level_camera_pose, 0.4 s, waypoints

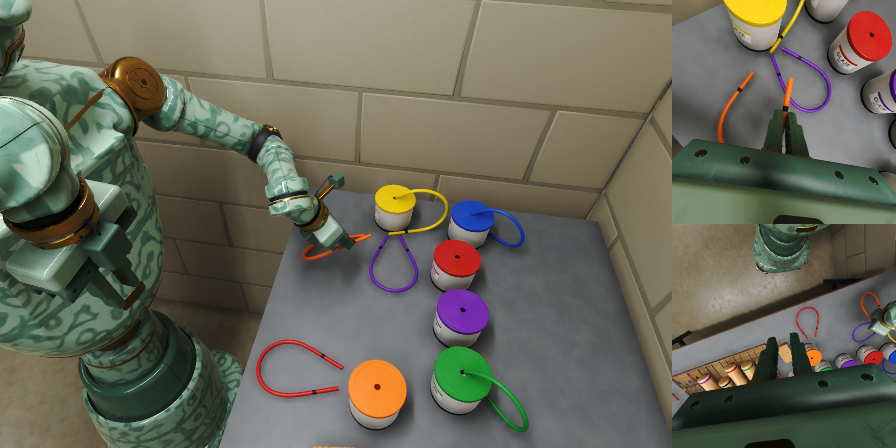R -246 407 284, 3 100 9, 27 -9 96, 18. L 25 705 615, 52 83 21, 49 -8 -87, 6. Camera 805, 0 73 69, 100 0 0
R439602321503600509527491596018 L506676404552583521549492413006

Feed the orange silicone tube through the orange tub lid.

L516649395549587500557468424000
